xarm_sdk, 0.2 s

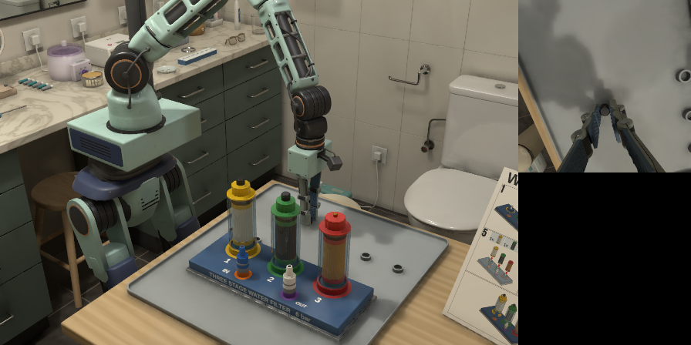R 494 98 28, 1 0 -100, 0 -100 0, 18. Base. Camera 1167 -946 794, -55 70 -47, 79 61 -2
arm.set_servo_cartesian([493.9, 97.7, 28.4, -179.9, -0.3, -0.1])
arm.set_gripper_position(108)
base.move(0.0, 0.0, 0.0)

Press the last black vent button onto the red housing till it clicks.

arm.set_servo_cartesian([493.8, 97.8, 28.3, -179.9, -0.3, -0.1])
arm.set_gripper_position(83)
base.move(-0.1, 0.0, 0.0)
